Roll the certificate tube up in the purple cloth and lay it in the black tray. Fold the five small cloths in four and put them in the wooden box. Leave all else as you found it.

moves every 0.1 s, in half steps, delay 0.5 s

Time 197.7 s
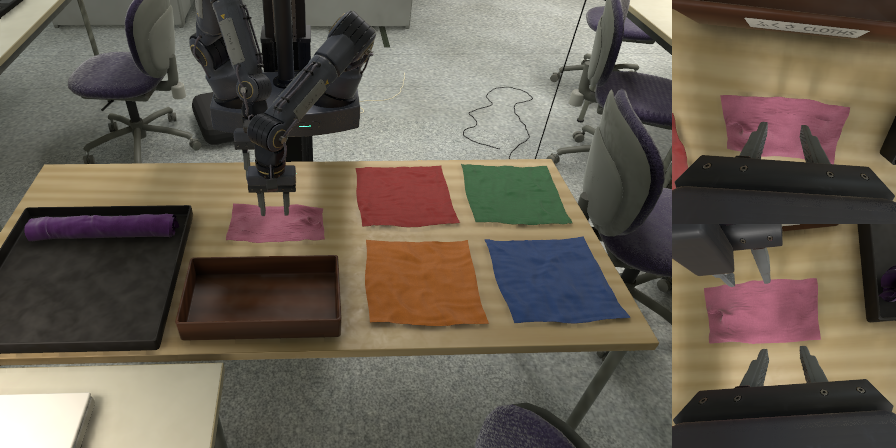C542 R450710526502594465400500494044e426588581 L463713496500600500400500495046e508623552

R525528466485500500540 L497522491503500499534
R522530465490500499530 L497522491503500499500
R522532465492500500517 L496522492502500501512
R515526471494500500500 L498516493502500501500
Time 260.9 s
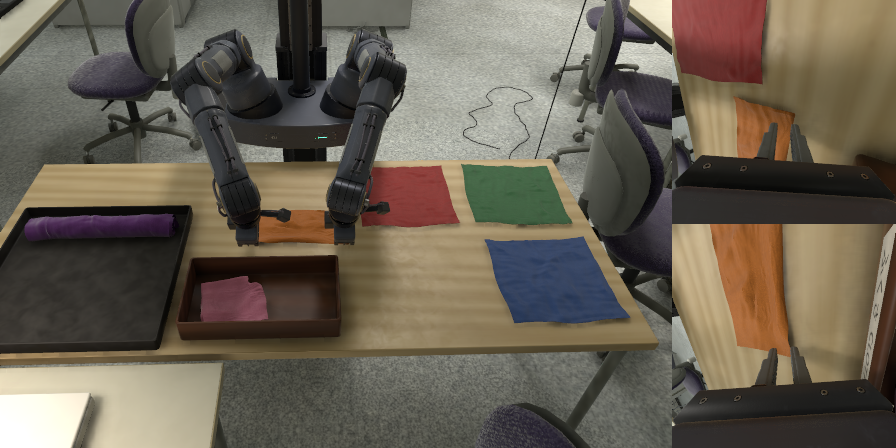C542 R451723485498589545504545411018e421641525 L505724488498589545504545411018e526637530

R506466527485522495500 L492464491484520505500
R510468535482528497500 L488470492485526508500
R515478540484532497500 L483480493489528509500
R516486541487534496504 L483488495491530510504
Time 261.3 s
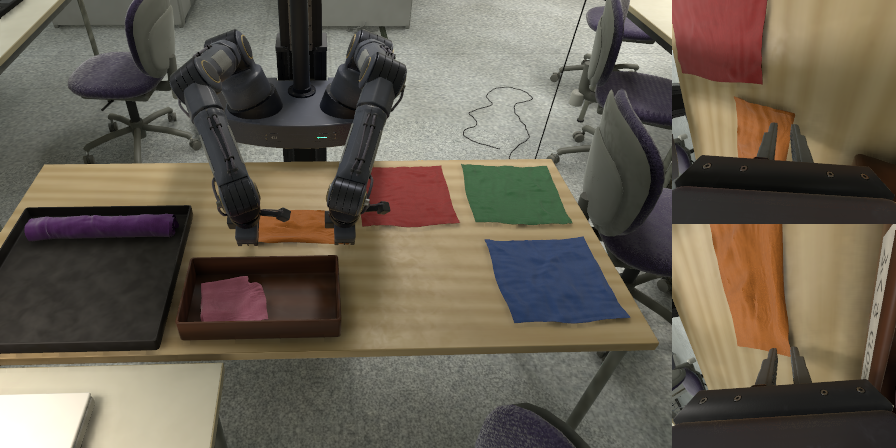C542 R450723486499590544503544410018e420640525 L506723488498589545504545411018e526637530

R516492543489534496500 L481492494491532510500
R516492543489534496500 L480492496491532510500
R518492543489534496500 L482494497491532510500
R516492541489534496503 L482494497491532510504
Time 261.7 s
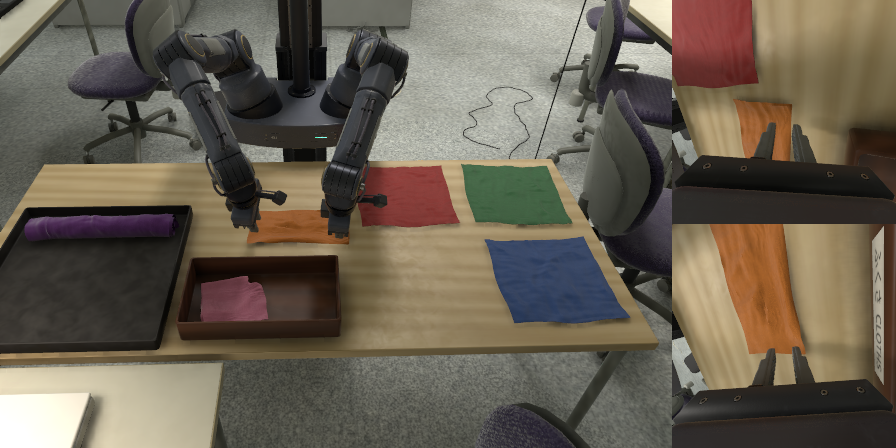C542 R452718490506593536492536407023e412627530 L504718486499593537491537407023e527630533

R517494539490534497500 L480494496493532510500
R518496535490534499500 L480496498494530511500
R522498530489534501500 L477498501496532511500
R524498524489534501503 L478500504497532510500
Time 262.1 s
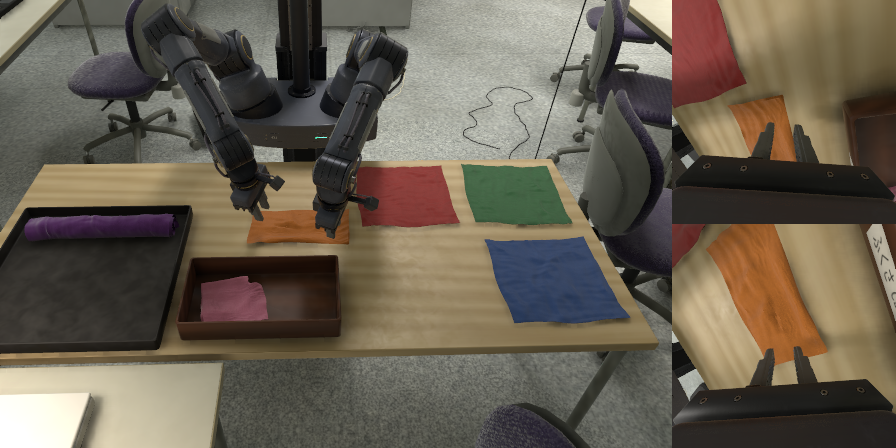C542 R456716500517596522467527410027e407616537 L500716484501595530465528411027e526628533

R524500522489534501500 L475502505497532510500
R524502522489534503500 L475502505499532510504
R524502524489534503500 L475502505498532512500
R523502522489534503503 L477502505498532512505
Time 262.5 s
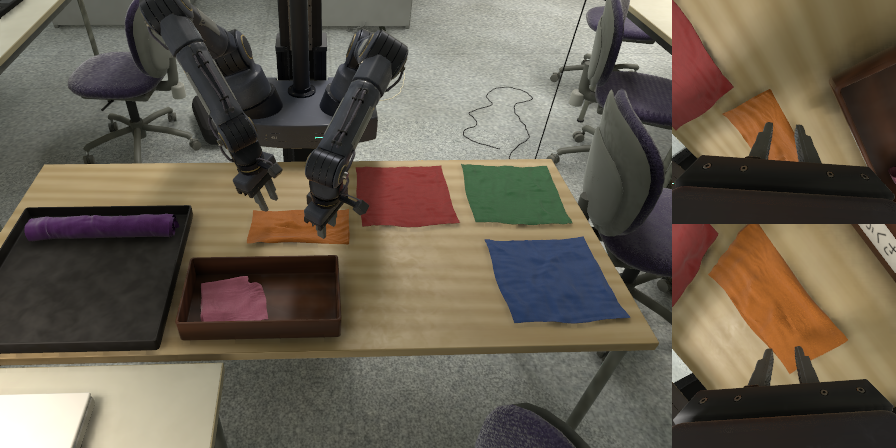C542 R459715507522597511448522418030e406607544 L496715483500597525446521419031e526627534

R523502520491534503500 L477502505499532510500
R524502518491536503500 L477504507500532508506
R521506513491536503500 L479506508501532509500
R522508509492536504500 L481508509503534509500
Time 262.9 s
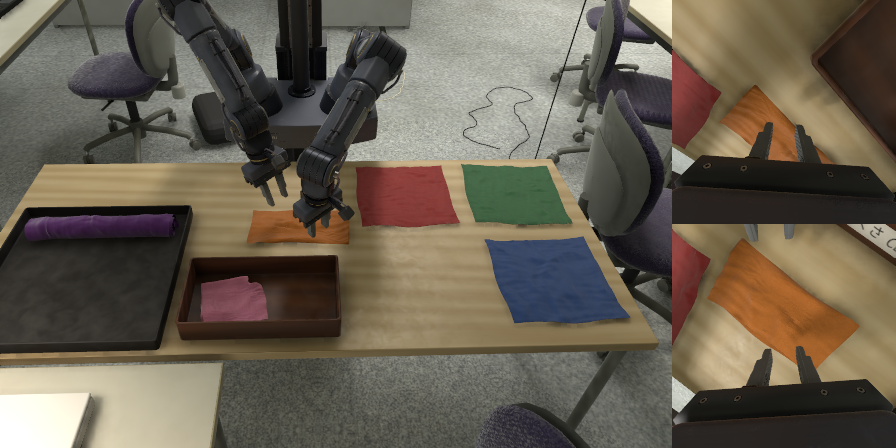C542 R464715511522597498428515432033e413600549 L491715484499597524427515434031e525628534

R522508505492534506500 L481508509504532508500
R522508503492534506503 L478508510504532508500
R520508504492534506500 L478506510504532508500
R520508504492534504504 L481508509502530507503
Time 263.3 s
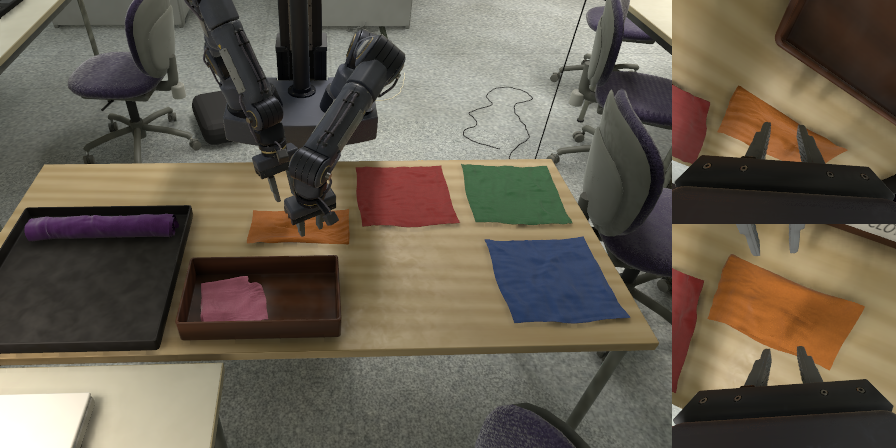C542 R469716516517597484412508454036e426594554 L485716485497597524411508456037e525629533

R515506505492526504500 L486506506502524507500
R510502503495518503500 L490502505501516504500
R504500501 L494500505501508503500
R502500501500504500500 L497500503500504500500
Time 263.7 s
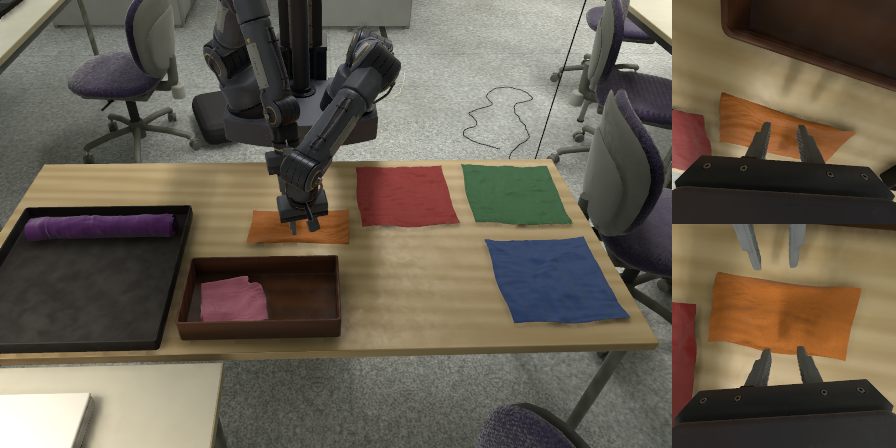C542 R474718516509597475403503477036e445593561 L481718486498596528402504478037e522633532

hold
hold
L499498502
hold
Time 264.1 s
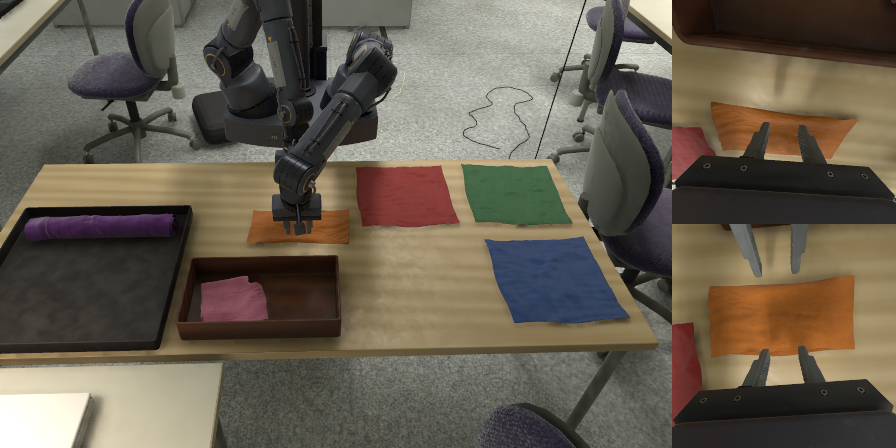C542 R477719517502596470400500495040e459595568 L478720487498596529400500494040e520635531

R499502502 L499502504
R500520500500504500500 L496518520500504500500
R502536501500508500500 L494536534500510500500
R502538501500508500500 L496538526
R501532503 L498532512
R500522500 L501520503
R500516500 L499516502
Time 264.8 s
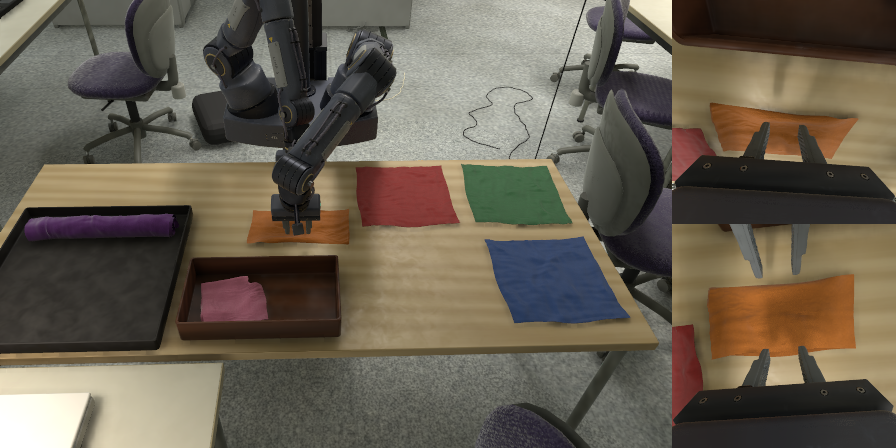C542 R477720517501596471400500495040e460595568 L478720487499596530400500495040e520636531

R499510502 L499510502
R499508502 L499506502
L499502502
R499504502500500500490 L499502502500500500490
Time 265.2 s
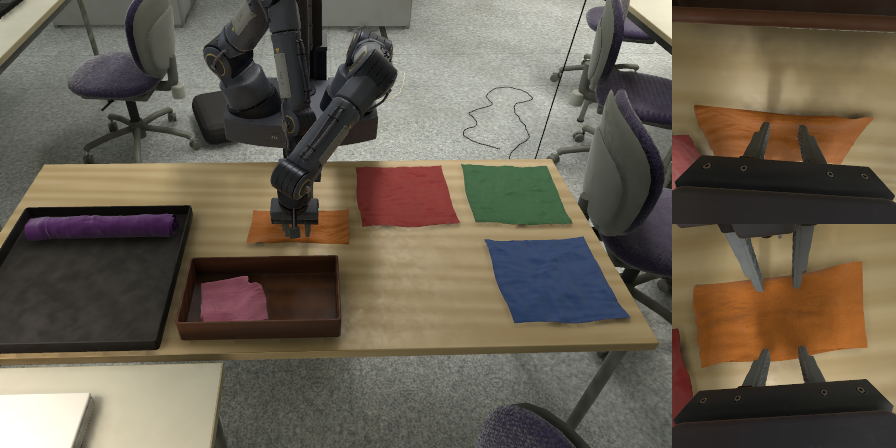C542 R477727516500596471400500500040e466600566 L477727492500595530400500500040e520637530

hold
hold
hold
hold
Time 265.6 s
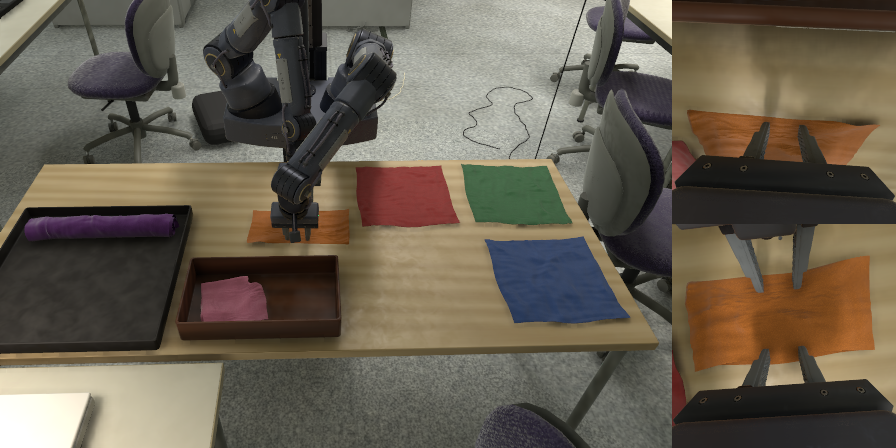C542 R477730516500596471400500500040e467602564 L477730492500595530400500499040e520638530

hold
hold
hold
R499504502500498500490 L501502503500500500490
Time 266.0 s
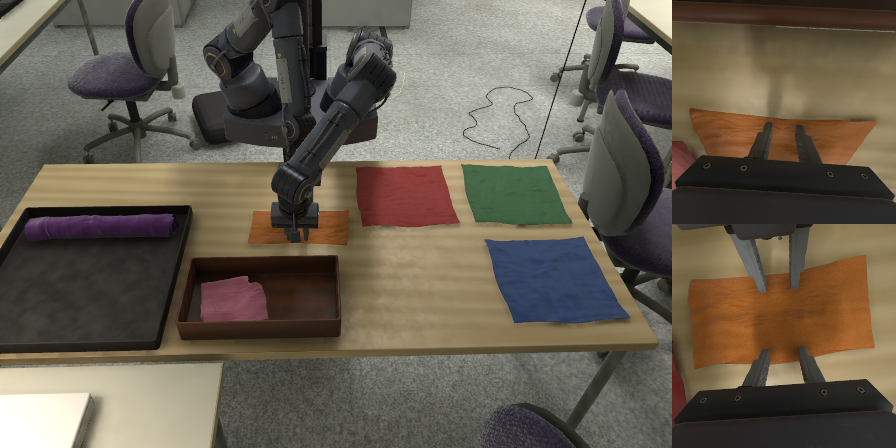C542 R477730516500596471400500500040e467602564 L477730492500596530400500500030e520639530

R499504502500498500490 L501502503500500500490
L501502503500500500490
hold
L499502502500500500490
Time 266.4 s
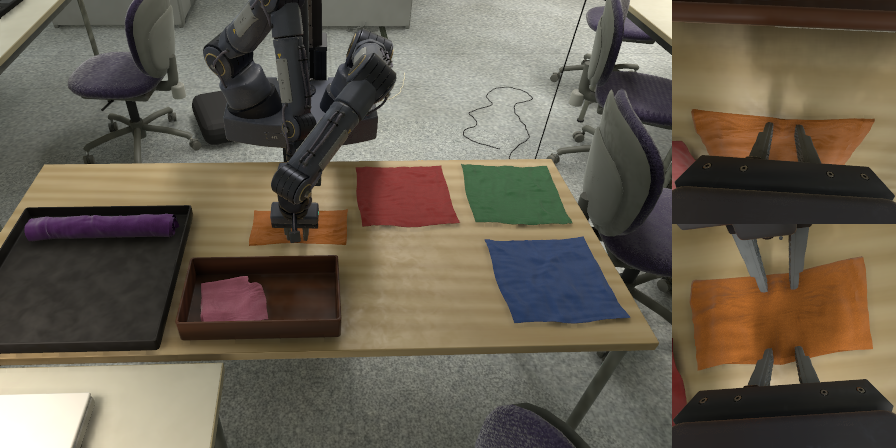C542 R477730516500596471400500500030e467602564 L477730492500596530400500500030e520639530

hold
R497504503499500502492
hold
hold
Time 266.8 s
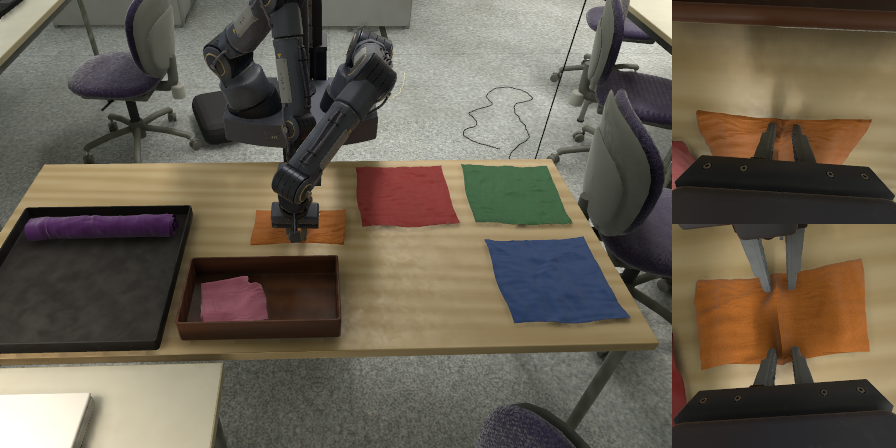C542 R477730516501596470400500499021e467602564 L477730492499596530400500499021e520638530

R497504501500500500504
hold
hold
R499504502502500501493 L501502503501500498493
R499504502502500501493 L501502503501500498493
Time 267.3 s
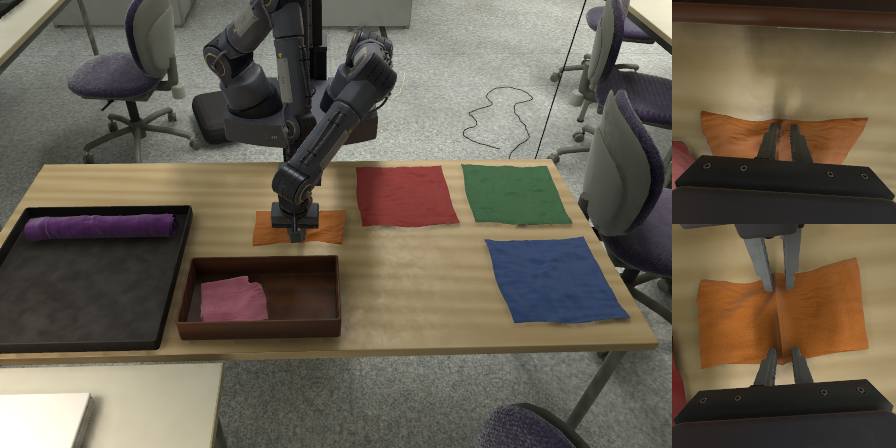C542 R477730516500595470400500499021e468602565 L477730492499596530400499499017e520639530

R499504504500500500493
hold
R497504503
L499502502500500500490
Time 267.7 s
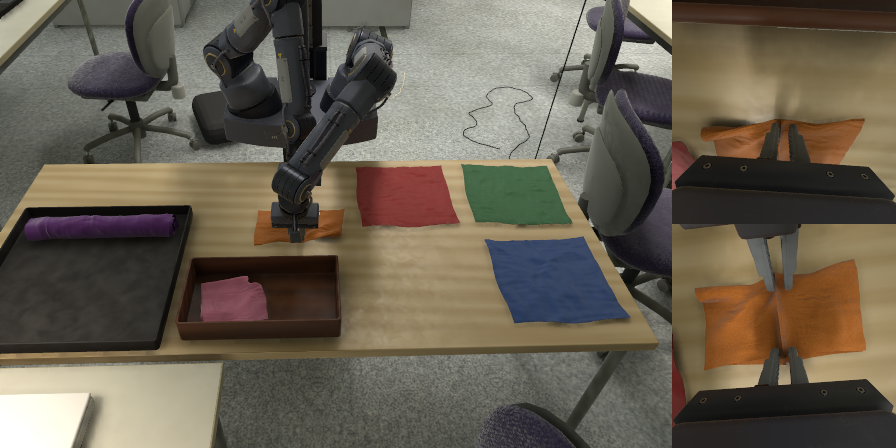C542 R477730516500595470400500499014e468602565 L477730492499596530400499499013e520639530

hold
hold
hold
hold
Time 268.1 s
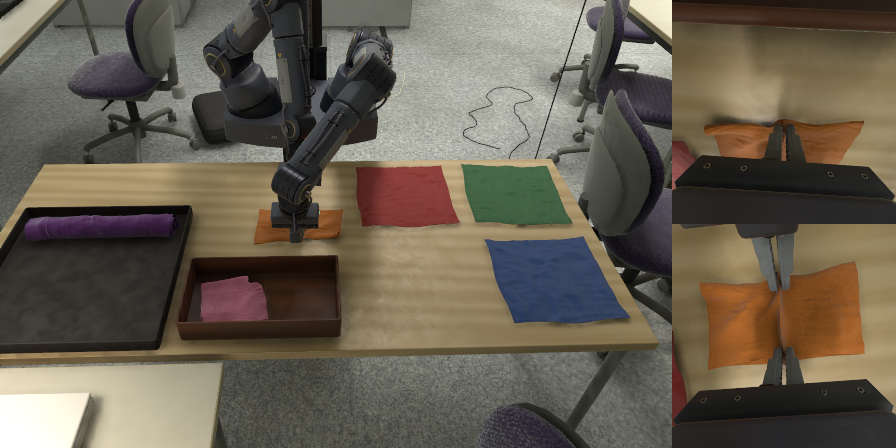C542 R477730516501595470400500499005e467602565 L477730492500595530400500500005e520639530

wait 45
R497500503 L499500502
R497498503 L499498502
R497492501 L499492502
R499482502 L499484502
R499472502 L499472502
R499466502 L499466502
R499472502 L499472502
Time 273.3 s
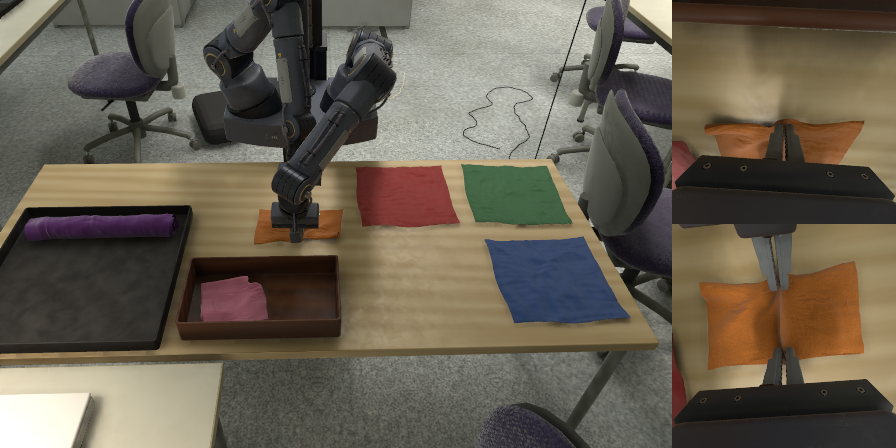C542 R477730516500595470400500499005e467602565 L477730492500595530400500500003e520639530

R499482502 L499482502
Re490496497
hold
hold
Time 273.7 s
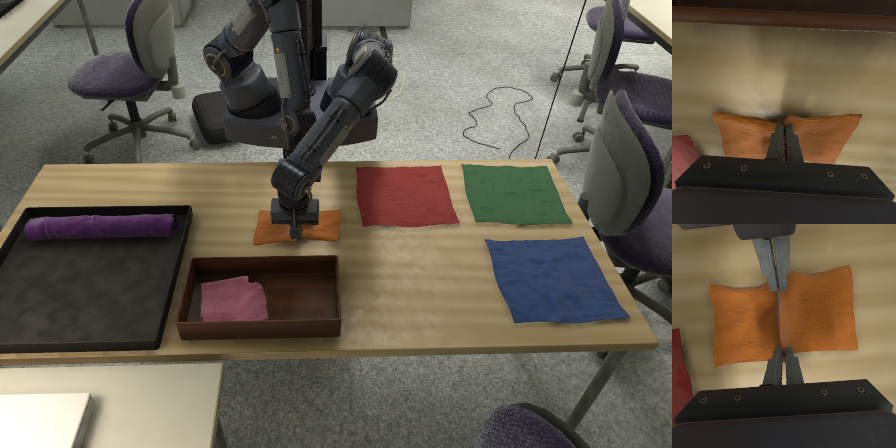C542 R477727516500595470400500499005e465600566 L477727492500595530400500499002e521637530

L499498502
R499494502 L499494502
R499478502 L499478502
R500458500 L499458502
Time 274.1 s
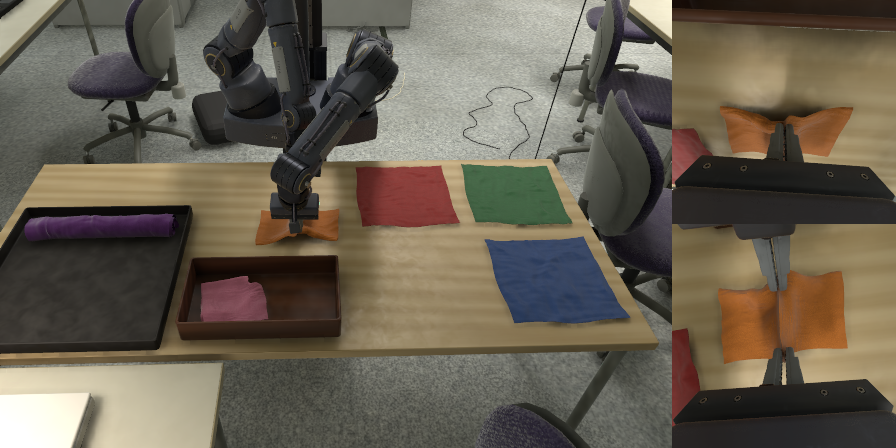C542 R477723516500595470400500499005e463597568 L477723492500595530400500500002e521634531

R499438502 L499436502
R499424502 L499424502
R499420502500498500500 L500420500500498500500
R498426499500494500500 L503426499500494500500
R494440494500486500500 L507440498500484500500
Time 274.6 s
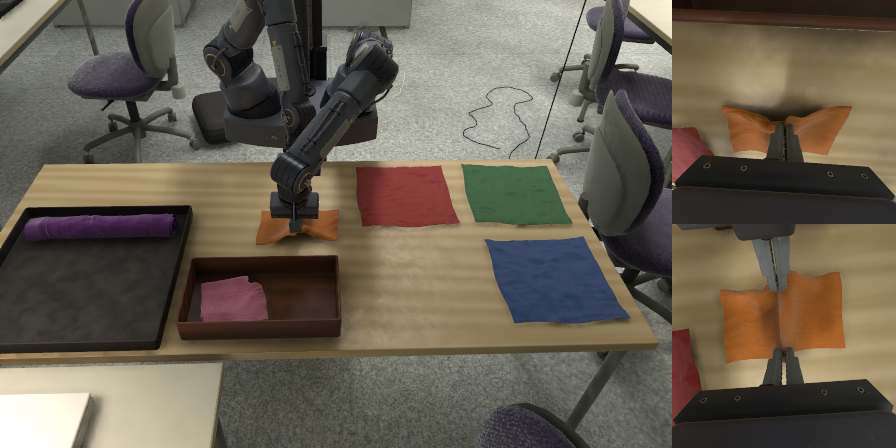C542 R477721516500595470400500499005e461596568 L477721492500595530400500500002e521633531

R490454491500478500500 L510452495500476500500
R488464490500472500500 L513462493500472500500
R489468488499468502500 L515470492500468500500
R488470486499466502500 L515472492500466500500
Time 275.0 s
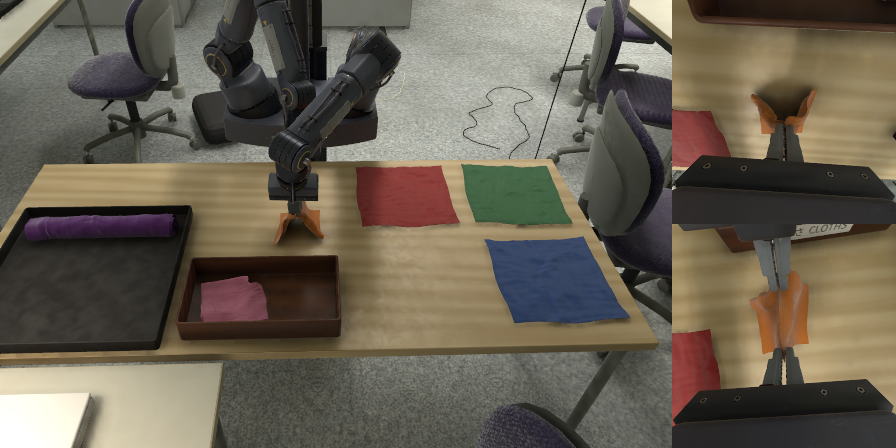C542 R477706516501595470400500499005e452588575 L477706492500595530400500499002e522626534

R488472486500466500500 L514474494500466500500
R488478486499466502500 L514476494499468502500
R487482481499466504500 L514482494499466504500
R490488480496468505500 L515488492496466507500
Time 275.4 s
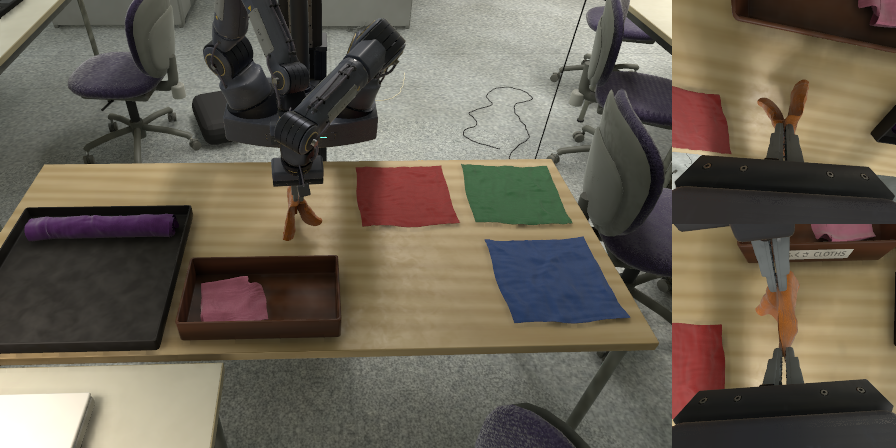C542 R475696515505596471401500484005e441583576 L479696491495596529401500484002e525621537

R488492477496468507500 L513492492495466509500
R490494478495468509500 L513494492495468509500
R491494476493468508500 L511494493494468506500
R491496476494468506500 L513494493494468506500
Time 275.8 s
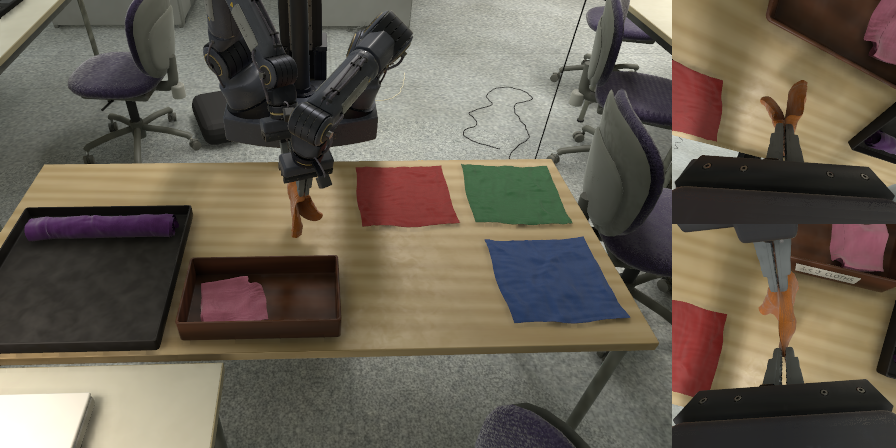C542 R473690511511596472408499460005e430583574 L482690489488595527408499461002e529617539

R491494474492468506500 L510492495494468506500
R492494472492468506500 L511494493492468506500
R494494473492468506500 L510494495492468506500
R492494472492468506500 L509494497492468506500
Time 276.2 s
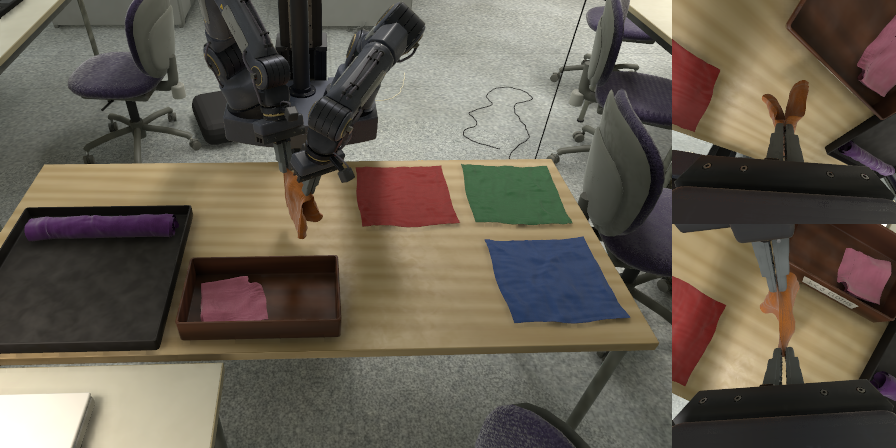C542 R471689507513595473419494442005e425584571 L485689487478595521419494442002e535614542

R492494472492468506500 L509494497492468506500
R494494473492468504500 L508494496492468504500
R496494474491466503500 L506492495491466503500
R496494472491468503500 L505492497491468503500
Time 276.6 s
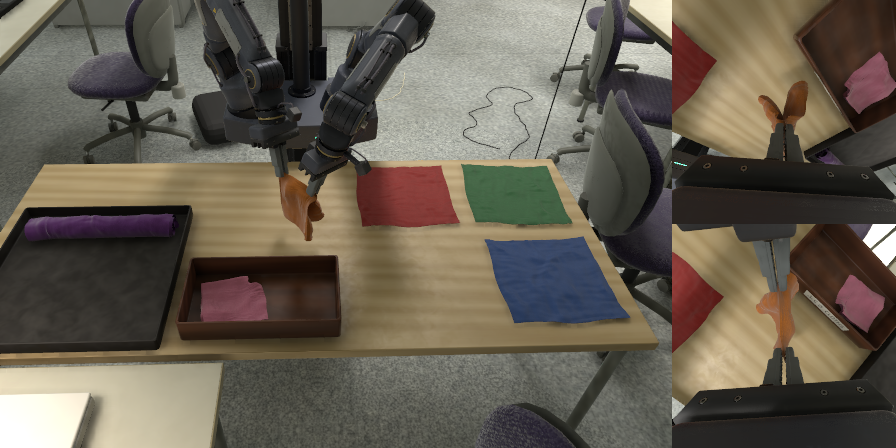C542 R469688500515595471437486423005e422585568 L487688485469595509437487423002e541609546

R496494472491468503500 L505494497491468503500
R496494472491468501500 L505494497491468503500
R496494472489468501500 L503494499489468501500
R499494470489468501500 L503492499489468501500
